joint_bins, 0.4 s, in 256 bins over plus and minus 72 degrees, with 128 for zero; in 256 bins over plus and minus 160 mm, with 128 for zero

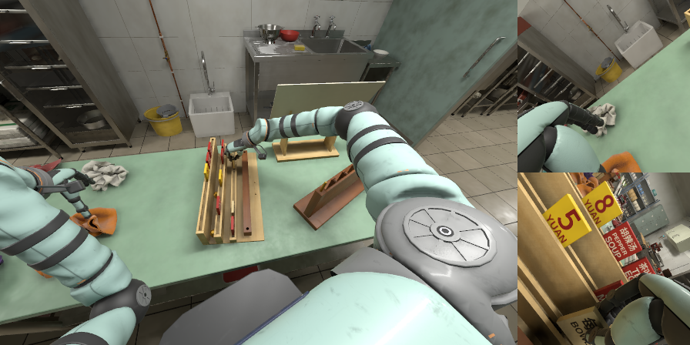R joints 76 56 -96 73 -44 24 98, 602 -210 78, 26 4 -97, 40 90 15, 3, tips 13 31 104, 21 46 106, 5 47 105. L joints 42 -9 15 122 55 -159 59, 485 199 238, 0 0 -100, -100 0 0, 81, tips 13 10 103, 18 -89 104, 3 -90 105. Torso joints 282. Base. Head -29 46. Camera 109 -40 605, 55 -33 -77, -48 -88 4

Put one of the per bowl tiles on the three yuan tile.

131 151 129 160 124 139 115 0 128 128 128 128 127 128 128 127 127 128 128 128 128 128 128 128 255 128 128 128 128 128 128 128 128 128 128 128 128 128 128 128
